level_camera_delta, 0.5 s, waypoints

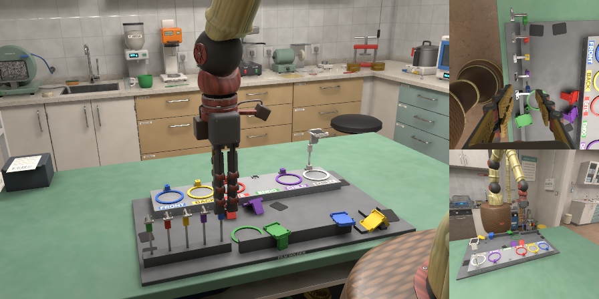R -16 340 681, -1 100 5, -27 -5 96, 44. Base. Camera 483, -1 34 94, 100 3 0

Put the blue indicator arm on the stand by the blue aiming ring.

R500513500500500500477 B500500500
